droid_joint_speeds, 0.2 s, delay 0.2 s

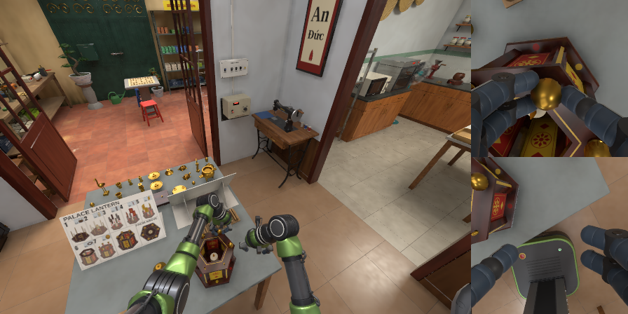R joints -5 -3 121 38 -99 109, 463 -129 1096, 17 -2 -99, -9 -100 0, 53, tips 0 -36 145, 12 35 146, -12 34 146. L joints -17 31 58 32 -83 98, 619 12 983, 2 14 -99, -11 -98 -14, 17, tips 0 17 145, 12 -17 146, -12 -16 146. Torso joints 822. Base. Head -6 38. Camera 120 -11 1841, 78 -9 -62, -11 -99 0

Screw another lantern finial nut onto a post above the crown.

[0.00, 0.01, -0.01, 0.00, 0.00, 0.00, 0.58, 0.000, 0.000, 0.000, 0.000, 0.000, 0.000, 0.000, 0.000, 0.000, -0.05, 0.17, -0.30, -0.55, -0.69, -1.94, 0.98, 0.000, 0.000, 0.000, 0.000, 0.000, 0.000, 0.000, 0.000, 0.000, 0.000, 0.000, 0.000, 0.00, 0.00, 0.00]
